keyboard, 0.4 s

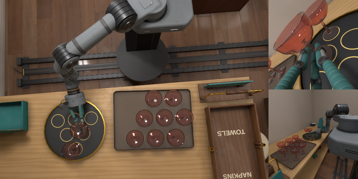R -267 1333 9, 20 32 -93, -98 0 -21, 17. Base. Camera 2253, 1 99 17, 100 -1 0

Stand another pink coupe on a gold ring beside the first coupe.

> f4 s3 x17
